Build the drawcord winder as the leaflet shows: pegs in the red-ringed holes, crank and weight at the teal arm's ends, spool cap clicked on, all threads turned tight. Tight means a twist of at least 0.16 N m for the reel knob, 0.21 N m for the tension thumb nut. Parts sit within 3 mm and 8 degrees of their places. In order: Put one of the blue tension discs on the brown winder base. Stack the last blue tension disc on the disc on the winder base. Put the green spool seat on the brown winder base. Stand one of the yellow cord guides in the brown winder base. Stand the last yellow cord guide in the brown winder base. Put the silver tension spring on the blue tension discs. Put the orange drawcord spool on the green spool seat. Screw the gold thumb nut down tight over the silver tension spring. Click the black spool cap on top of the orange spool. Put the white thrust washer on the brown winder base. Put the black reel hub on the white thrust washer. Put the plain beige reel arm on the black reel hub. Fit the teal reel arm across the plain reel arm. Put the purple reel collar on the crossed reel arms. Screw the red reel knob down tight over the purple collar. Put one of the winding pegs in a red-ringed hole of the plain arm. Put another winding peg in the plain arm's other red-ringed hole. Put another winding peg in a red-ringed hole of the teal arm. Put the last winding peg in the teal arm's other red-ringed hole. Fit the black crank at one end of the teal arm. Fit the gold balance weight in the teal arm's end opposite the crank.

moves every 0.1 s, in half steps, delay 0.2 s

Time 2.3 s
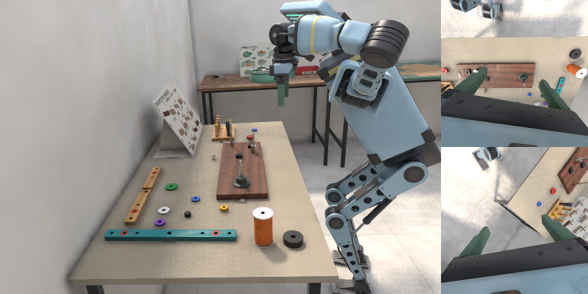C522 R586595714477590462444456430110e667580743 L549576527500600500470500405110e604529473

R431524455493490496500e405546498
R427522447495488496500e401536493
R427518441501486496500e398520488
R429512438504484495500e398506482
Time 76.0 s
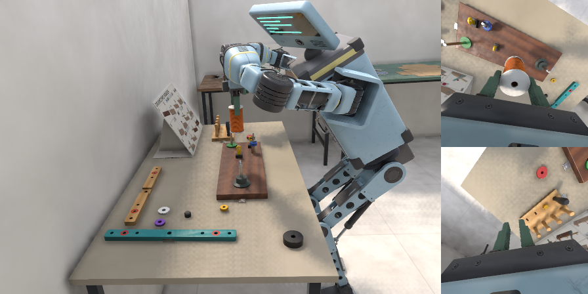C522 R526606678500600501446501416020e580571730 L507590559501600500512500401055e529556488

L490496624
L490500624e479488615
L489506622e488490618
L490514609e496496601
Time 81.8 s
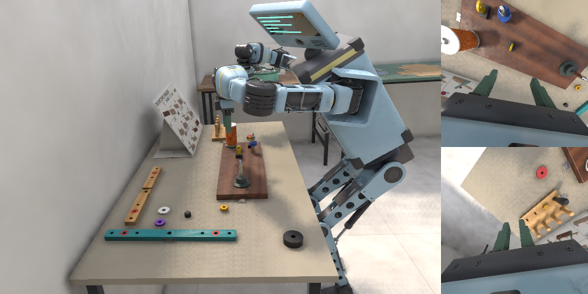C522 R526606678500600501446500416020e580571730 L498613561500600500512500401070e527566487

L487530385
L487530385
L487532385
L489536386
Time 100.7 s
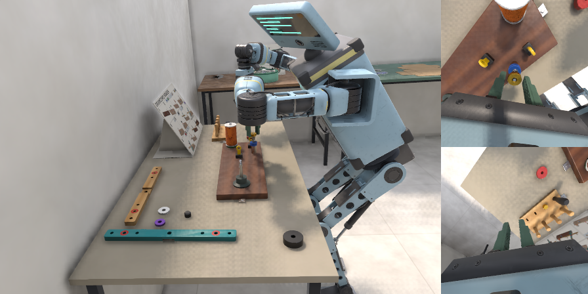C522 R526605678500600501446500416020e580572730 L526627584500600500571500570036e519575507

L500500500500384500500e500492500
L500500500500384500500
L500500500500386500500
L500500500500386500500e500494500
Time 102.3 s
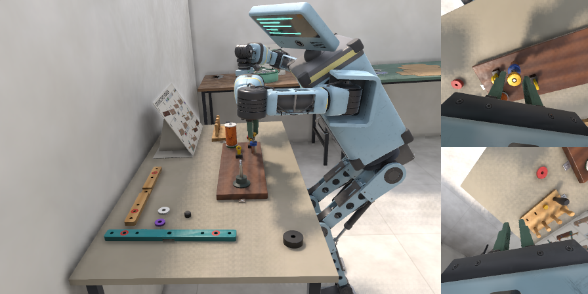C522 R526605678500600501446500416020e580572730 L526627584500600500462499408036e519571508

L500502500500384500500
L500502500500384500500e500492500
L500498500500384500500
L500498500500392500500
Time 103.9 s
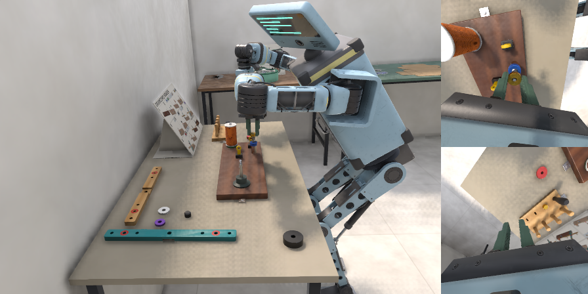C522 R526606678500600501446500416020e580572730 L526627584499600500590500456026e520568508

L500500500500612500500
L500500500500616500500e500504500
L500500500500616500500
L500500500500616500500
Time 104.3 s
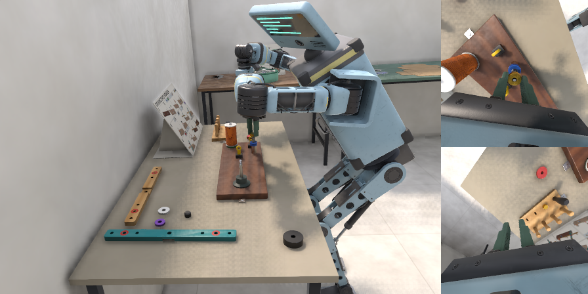C522 R526605678500600501446500416020e580571730 L526627584499600500542500409026e520569508

L500500500500616500500
L500500500500616500500e500502500
L500500500500616500500
L500500500499616502500
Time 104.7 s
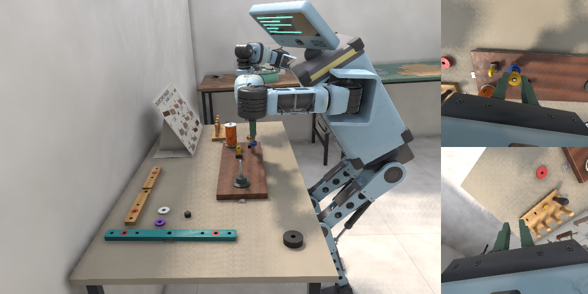C522 R526606678500600501446500416020e580571730 L526627584500600500456500410026e519571507

L500500500499616502500
L500500500500616500500
L500500500500616500500e500502497
L500500500499616502500
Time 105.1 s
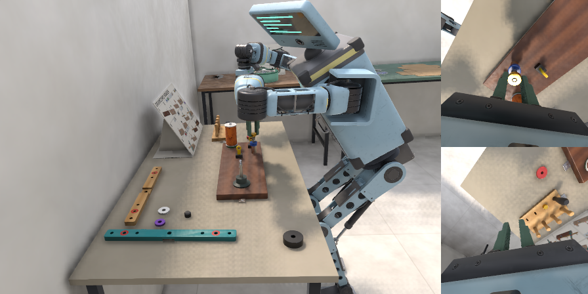C522 R526606678500600501446500416020e580571730 L526627584500600500403500477026e519573507

L500500500499616502500
L500500500500616500500
L500500500500616500500e500502497
L500500500500616500500
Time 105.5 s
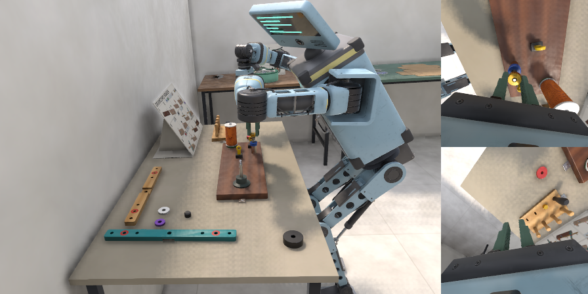C522 R526606678500600501446500416020e580571730 L526627584500600500421500561026e519574508

L500500500500616500500
L500500500500616500500e500502497
L500500500500616500500
L500500500500616500500
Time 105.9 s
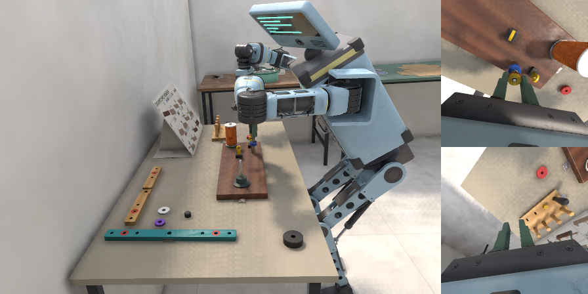C522 R526606678500600501446500416020e580571730 L526627584500600500497500600026e519575508

L500500500500616500500
L500500500500616500500e500500497
L500500500500616500500
L500500500500608500500
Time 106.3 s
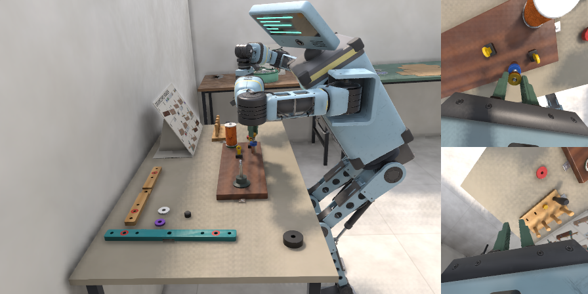C522 R526605678500600501446500416020e580571730 L526627584500600500576500565026e519576508

L500500500500566500500
L500500500500524500500
hold
hold
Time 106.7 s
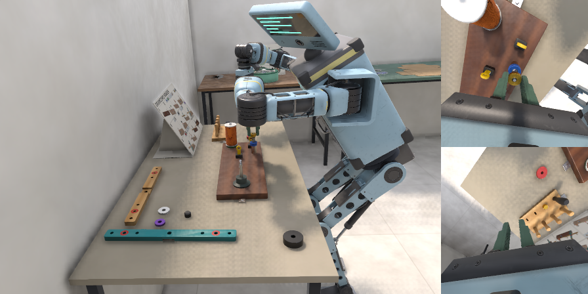C522 R526605678500600501446500416020e580572730 L526627584500600500600500509026e519577508

L500500500500500500510
hold
hold
hold
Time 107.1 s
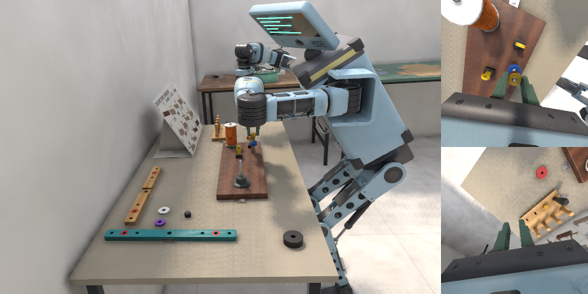C522 R526605678500600501446500416020e580572730 L526627584500600500600500508036e519577508

L500500500500490500500
L500500500500450500500e500492500
L500500500500408500500
L500500500500388500500
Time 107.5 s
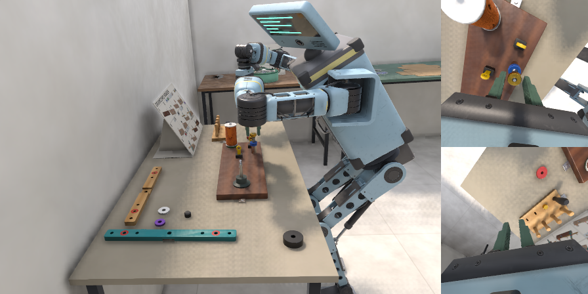C522 R526606678500600501446500416020e580572730 L526627584500600500597500524036e519576508

L500500500500384500500e500496500
L500500500500384500500
L500500500500384500500
L500500500500384500500e500492500
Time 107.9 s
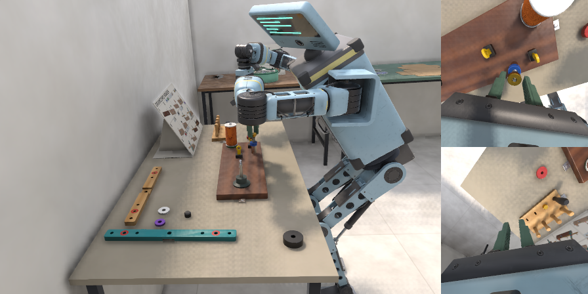C522 R526606678500600501446500416020e580572730 L526627584500600500544500590036e519575507

L500500500500384500500
L500500500500386500500
L500500500500386500500e500496500
L500500500500384500500
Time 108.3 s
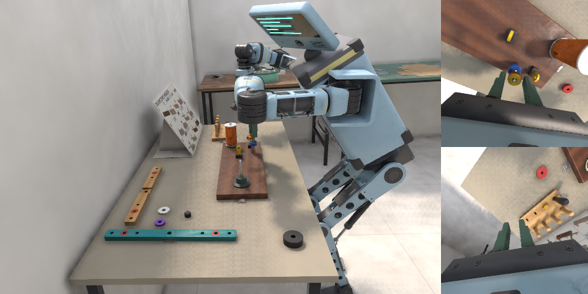C522 R526605678500600501446500416020e580572730 L526627584500600500459500591036e519574507

L500500500500384500500e501488498
L500500500500384500500
L500500500500384500500
L500502500500384500500e499498502
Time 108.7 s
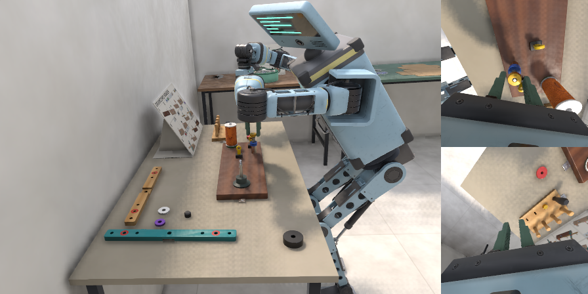C522 R526605678499600501446500416020e580571730 L526627584499600500403499526036e519572508

L500500500500384500500
L500500500500384500500e500494500
L500498500500384500500
L500500500501384498500e501492498
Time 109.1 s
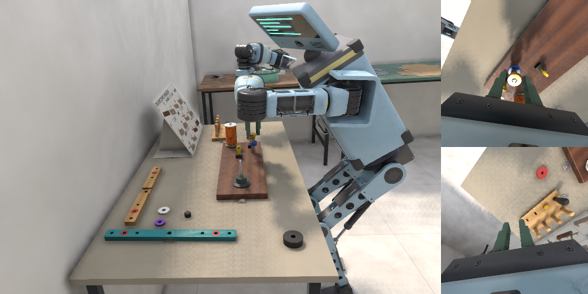C522 R526605678500600501446500416020e580572730 L526627584499600500419499441036e519572508

L500500500501384498500
L498500499500384500500
L500500500500384500500e501488498
L500500500500384500500
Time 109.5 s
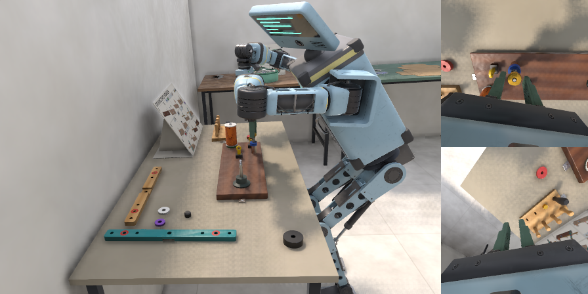C522 R526606678500600501446500416020e580572730 L526627584500600500494500400036e519571508

L500500500500384500500
L500502500500384500500e501490498
L500500500500392500500
L500500500499434502500
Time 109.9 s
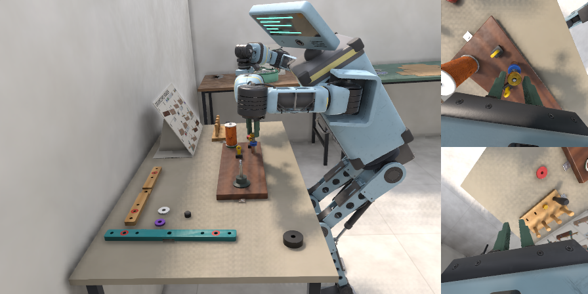C522 R526605678500600501446500416020e580571730 L526628584500600500574500433036e520568508

L500502500500478500500
L500498500
hold
hold
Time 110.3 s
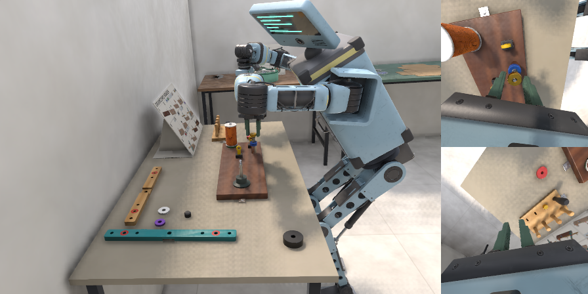C522 R526606678500600501446500416020e580571730 L526628584500600500590500457036e520568508

hold
L500500500500500500464
hold
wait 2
L500500500500526500500
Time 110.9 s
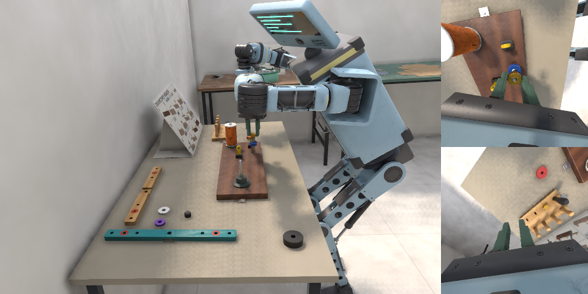C522 R526606678500600501446500416020e580571730 L526627584500600500590500457027e520568508

L500500500500574500500
L500500500500606500500
L500500500500614500500e500502500
L500500500500616500500
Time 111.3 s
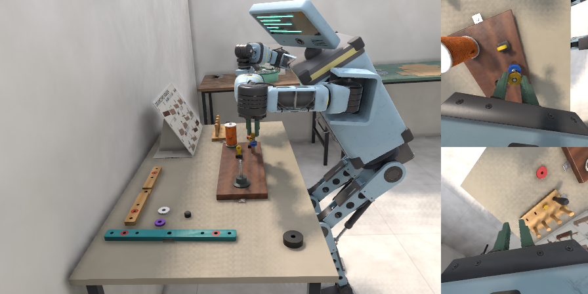C522 R526606678500600501446500416020e580571730 L526627584500600500569500427026e520569508

L500500500500616500500
L500500500500616500500
L500500500500616500500e500500500
L501500498500616500500
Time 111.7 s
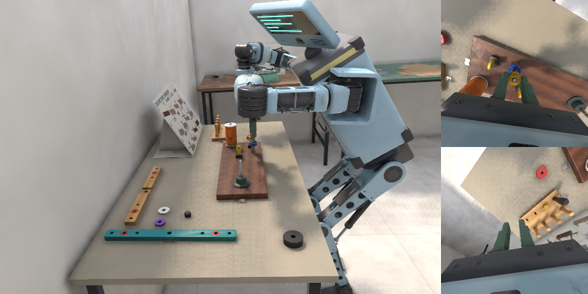C522 R526606678500600501446500416020e580571730 L526628584500600500487500401026e519571508

L501500498500614500500
L501500498500616500500
L501500498500616500500e500504497
L501500498500616500500
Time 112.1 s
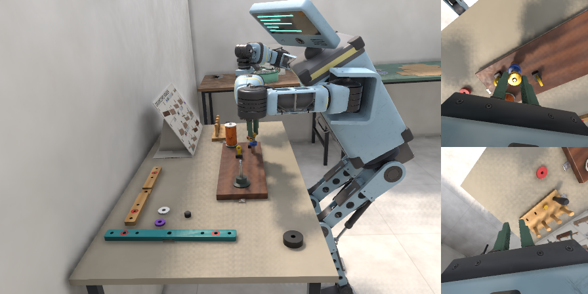C522 R526606678500600501446500416020e580571730 L526628584500600500415500447026e519572508

L501500498500616500500
L500500497500616500500e500502503
L498500499500616500500
L498500499500616500500
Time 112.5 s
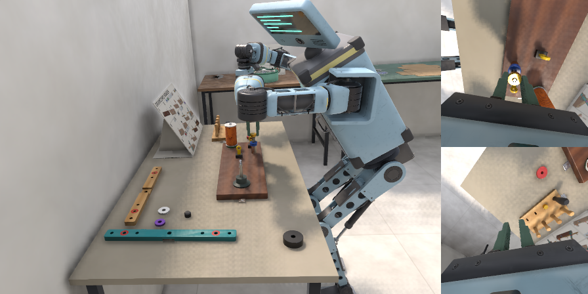C522 R526606678500600501446500416020e580571730 L526628584500600500405500532026e519573508

L498500499500616500500e500502500
L498500499500616500500
L498500499500616500500
L498500499500616500500e500500503
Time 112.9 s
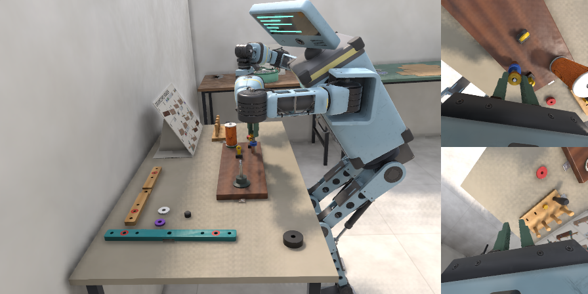C522 R526606678500600501446500416020e580571730 L526628584500600500465500594026e519574508

L498500499500614500500
L498500499500616500500
L500500500500616500500e500502500
L500500500500616500500
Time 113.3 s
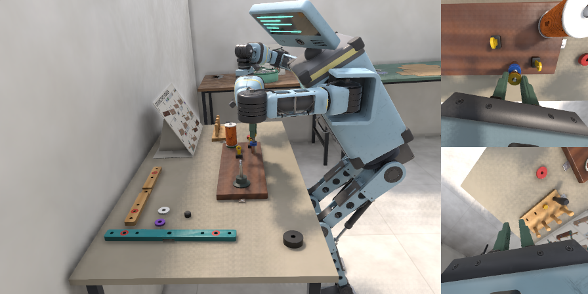C522 R526605678500600501446500416020e580571730 L526628584500600500550500587026e519575507

L500500500500616500500
L500500500500590500500
L500500500500542500500e500496500
L500500500500512500500
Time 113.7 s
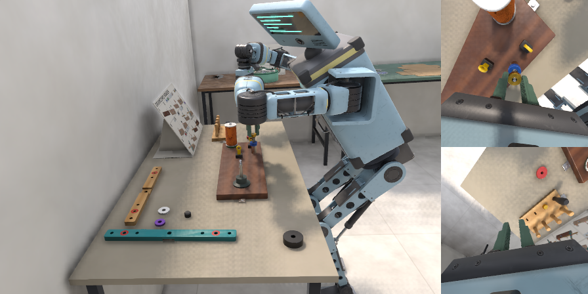C522 R526606678500600501446500416020e580571730 L526628584500600500598500519026e519576508

hold
hold
L500500500500500500510
hold
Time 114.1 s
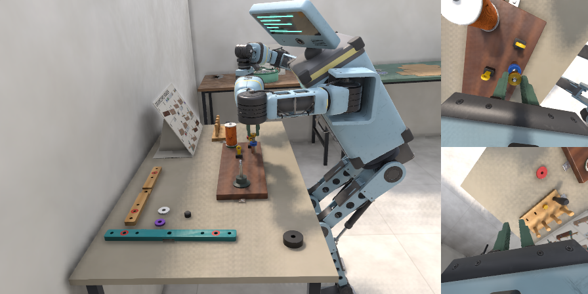C522 R526606678500600501446500416020e580571730 L526628584500600500600500508026e519575508

hold
hold
L500500500500472500500
L500500500500426500500
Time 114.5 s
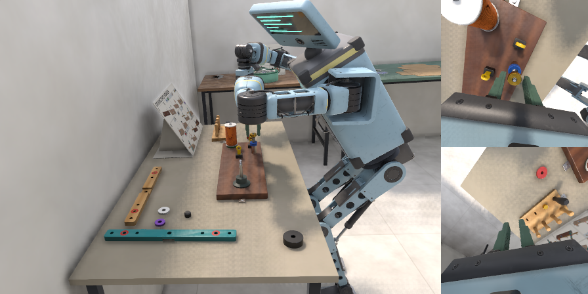C522 R526606678500600501446500416020e580571730 L526628584500600500600500508036e519575508

L500500500500396500500e500496500
L500500500500386500500
L500500500500384500500
L500500500500384500500e500494503
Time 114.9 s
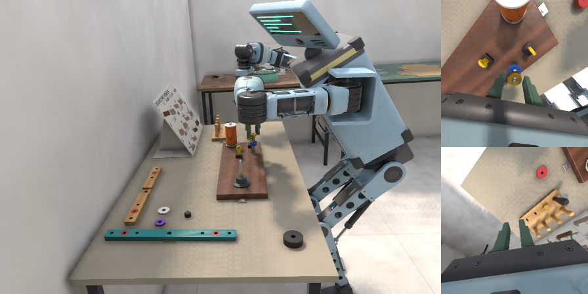C522 R526606678500600501446500416020e580571730 L526628584500600500571500570036e519575507

L500500500500384500500
L500500500500384500500
L500500500500384500500e500496500
L500500500500384500500
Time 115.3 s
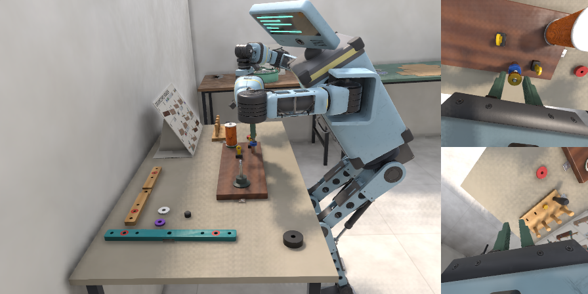C522 R526606678500600501446500416020e580571730 L526628584500600500491500600036e519574507

L500500500500384500500e500492506
L500500500500384500500
L500500500500384500500
L500500500500384500500e500496503
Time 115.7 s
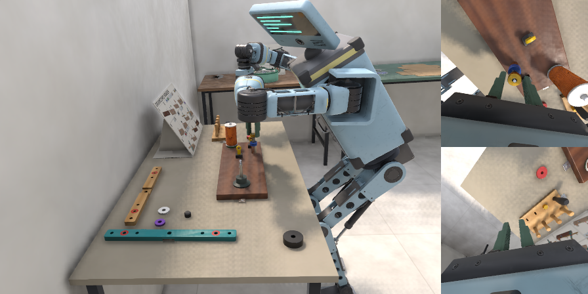C522 R526606678500600501446500416020e580571730 L526628584500600500417500556036e519573507

L500500500500384500500
L500500500500384500500e500494500
L500500500500384500500
L500500500500384500500e501488498
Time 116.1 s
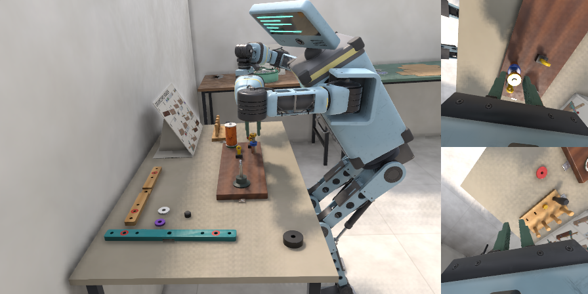C522 R526606678500600501446500416020e580571730 L526628584499600500404499471036e519572507

L500500500500384500500
L500500500500384500500
L500502500500384500500e499500502
L500500500502384501500
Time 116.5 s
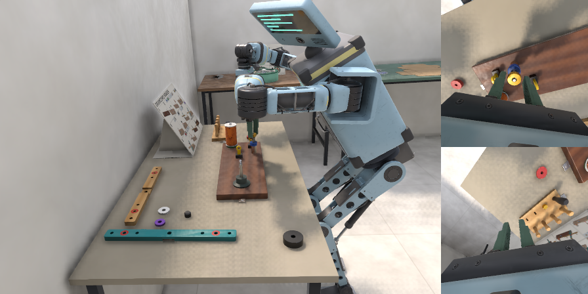C522 R526606678500600501446500416020e580570730 L526628584500600500462499408036e519571508

L500498500502384501500e501490498
L500496500500384500500
L500502500501384498500
L500504500501384498500e501492498
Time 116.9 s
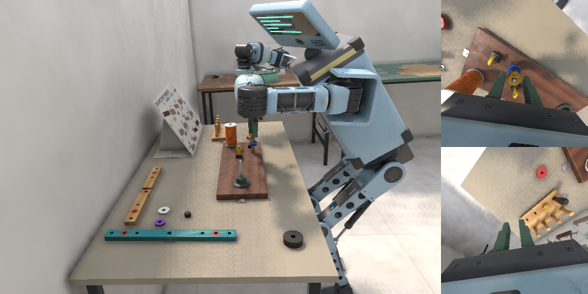C522 R526605678499600501446500416020e580571730 L526627584499600500548500412036e520569508

L500500500500412500500
L500498500500458500500
hold
hold
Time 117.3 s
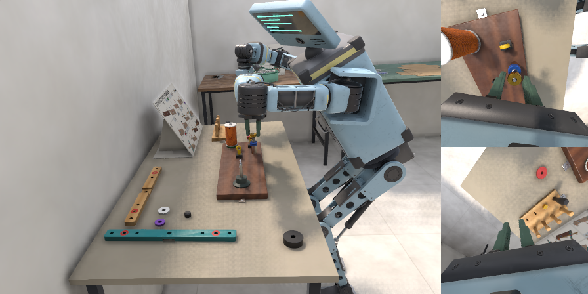C522 R526606678500600501446500416020e580570730 L526628584500600500590500457036e520568508

hold
L500500500500500500464
hold
hold
hold
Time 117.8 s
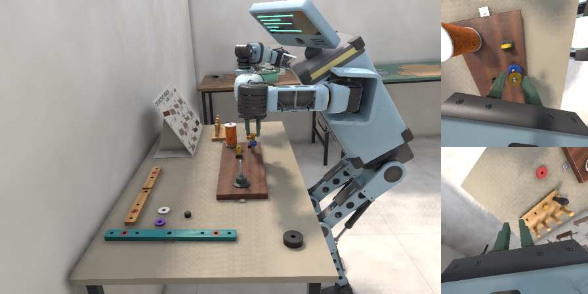C522 R526606678500600501446500416020e580570730 L526628584500600500591500457027e520568508

L500500500500522500500
L500500500500562500500
L500500500500588500500
L500500500500596500500
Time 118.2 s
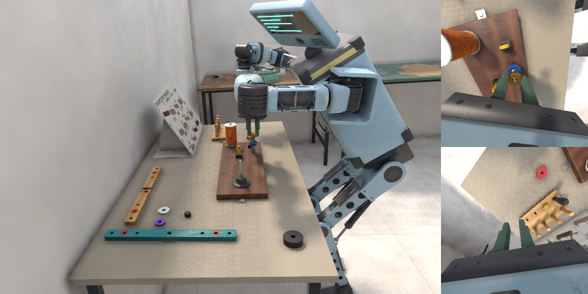C522 R526606678500600501446500416020e580570730 L526628584500600500579500439026e520569508

L500500500500596500500e500500500
L500500500500596500500
L500500500500596500500
L500500500500596500500
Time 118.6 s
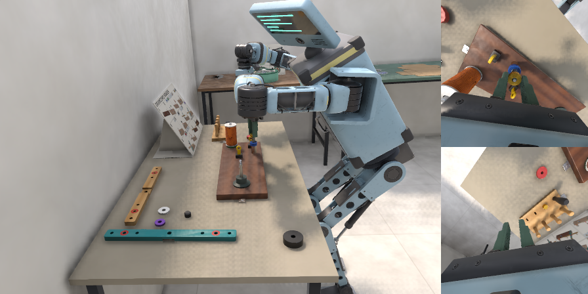C522 R526605678500600501446500416020e580570730 L526628584500600500518500402026e520570508

L500500500500596500500
L500500500500596500500e500500497
L501500498500598500500
L501500498500596500500
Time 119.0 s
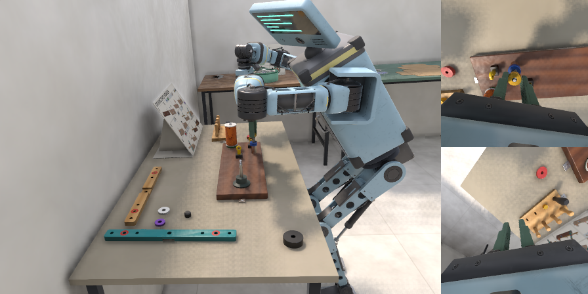C522 R526606678500600501446500416020e580570730 L526628584500600500447500415026e519571508

L501500498500596500500
L500500500500596500500e500500497
L500500500500596500500
L500500500500596500500
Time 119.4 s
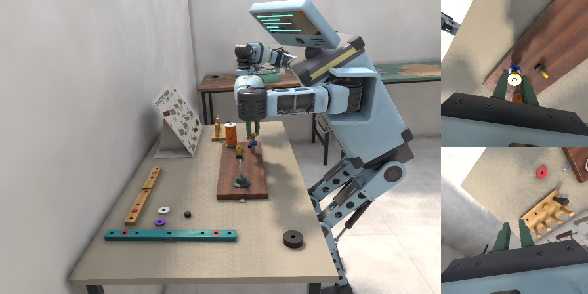C522 R526606678500600501446500416020e580570730 L526628584500600500402500482026e519572508

L498500499500590500500
L498500499500576500500
L498500499500558500500
L498500499500542500500e500496500
